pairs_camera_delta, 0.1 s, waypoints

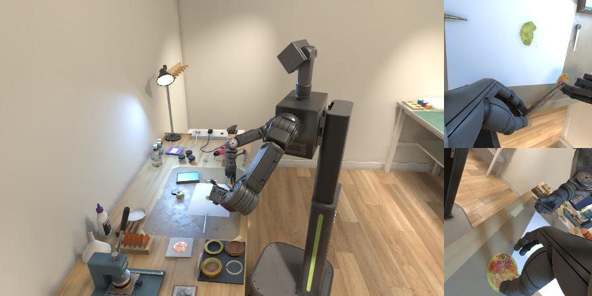R 65 180 1623, 3 89 46, -6 46 -89, 52, tips 13 7 105, 20 71 106, 5 71 105, -8 34 56, -18 33 50. L 67 232 1437, 67 -27 69, 24 -80 -55, 3, tips 12 -32 105, 20 -48 105, 5 -47 105, -8 -34 53, -18 -33 48. Base. Camera 1693, -3 -89 -46

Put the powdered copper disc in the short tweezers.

R: position x=+0 y=+9 z=+5 rotation rx=+0.4 ry=-0.1 rz=+0.3 grip=+1 thumb thumb_x=+0 thumb_y=+0 thumb_z=+0 middle middle_x=+0 middle_y=+0 middle_z=+0 ring ring_x=+0 ring_y=+0 ring_z=+0 little little_x=-1 little_y=+0 little_z=+0 | L: position x=+0 y=-1 z=+0 rotation rx=+0.0 ry=+0.1 rz=+0.2 grip=-3 thumb thumb_x=+1 thumb_y=-2 thumb_z=+0 index index_x=+0 index_y=+3 index_z=+0 middle middle_x=+0 middle_y=+1 middle_z=+0 ring ring_x=+0 ring_y=+0 ring_z=+1 little little_x=+0 little_y=+0 little_z=-1 | base forward=+0 left=+0 turn_left=+0.0
